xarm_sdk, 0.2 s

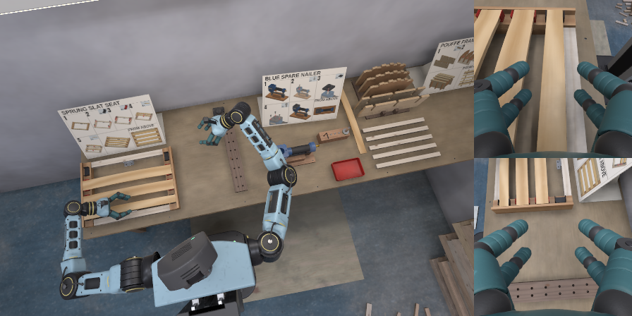R 568 -77 314, 4 68 -73, 100 -5 1, 54, tips 19 -35 131, 19 35 131, -19 35 131, -19 -35 131. L 382 345 96, 2 -83 -56, -100 -2 -1, 51, tips 19 34 131, 19 -33 131, -19 -34 131, -19 34 131. Base. Camera 82 -114 1400, 31 -7 -95, -20 -98 1
right.set_servo_cartesian([567.5, -76.5, 314.2, 179.6, -43.3, 87.2])
right.set_gripper_position(409)
right.move_thumb(18.6, -34.5, 130.7)
right.move_index(18.6, 35.5, 130.8)
right.move_middle(-18.6, 35.2, 130.9)
right.move_ring(-18.6, -35.2, 130.8)
left.set_servo_cartesian([382.0, 345.0, 96.1, -179.5, -55.9, -89.2])
left.set_gripper_position(388)
left.move_thumb(18.5, 33.8, 130.7)
left.move_index(18.6, -33.4, 130.8)
left.move_middle(-18.6, -34.3, 130.6)
left.move_ring(-18.6, 34.3, 130.7)
base.move(0.0, 0.0, 0.0)

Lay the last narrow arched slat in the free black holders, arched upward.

right.set_servo_cartesian([567.2, -76.6, 314.2, 179.6, -43.3, 87.2])
right.set_gripper_position(273)
right.move_thumb(18.6, -28.1, 130.2)
right.move_index(18.6, 25.4, 129.8)
right.move_middle(-18.6, 25.2, 129.9)
right.move_ring(-18.6, -25.2, 129.8)
left.set_servo_cartesian([377.1, 344.1, 126.8, -180.3, -55.4, -85.5])
left.set_gripper_position(391)
left.move_thumb(18.5, 33.8, 130.5)
left.move_index(18.6, -33.6, 130.7)
left.move_middle(-18.6, -34.0, 130.5)
left.move_ring(-18.6, 34.0, 130.7)
base.move(0.0, -0.1, 0.0)
